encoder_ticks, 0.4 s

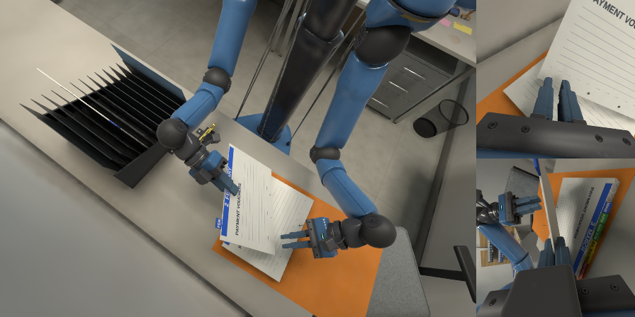R joints -24 36 83 58 -91 5, 546 197 172, -12 88 -47, 51 -35 -78, 6. L joints 43 21 109 52 -110 125, 529 405 134, 58 -46 -67, -64 -77 -2, 13. Torso joints 607. Base. Camera 681 260 760, -34 -19 -92, -69 71 11
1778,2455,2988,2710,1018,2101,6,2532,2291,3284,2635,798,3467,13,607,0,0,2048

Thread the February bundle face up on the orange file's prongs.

1754,2363,3019,2752,1189,2211,0,2560,2236,3360,2508,797,3462,13,607,0,0,2048
